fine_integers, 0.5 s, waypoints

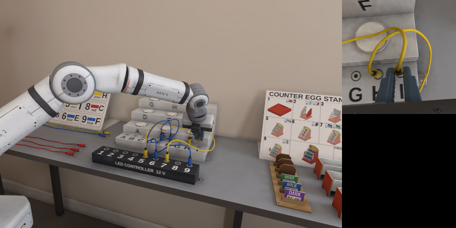R 732 402 88, 19 50 -85, 94 -34 0, 12. Base. Camera 584 -418 427, 4 96 -29, 100 -3 3
73214,40169,8837,-22509,-15769,-6552,1166,0,0,0

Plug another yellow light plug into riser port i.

73398,40144,7514,-22512,-15762,-6538,0,0,2,-2
